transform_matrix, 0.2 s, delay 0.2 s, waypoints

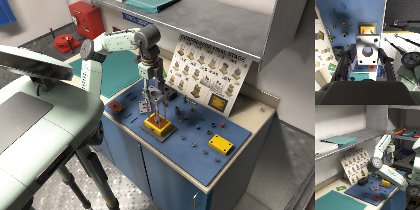R 459 -204 254, 0 1 -100, -97 26 0, 58. Base. Camera -163 -631 912, 59 40 -70, 48 -87 -9
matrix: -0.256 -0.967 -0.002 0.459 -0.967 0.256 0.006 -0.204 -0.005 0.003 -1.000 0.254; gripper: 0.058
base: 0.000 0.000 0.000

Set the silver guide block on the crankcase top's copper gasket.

matrix: -0.245 -0.970 0.000 0.459 -0.970 0.245 0.007 -0.204 -0.007 0.002 -1.000 0.242; gripper: 0.048
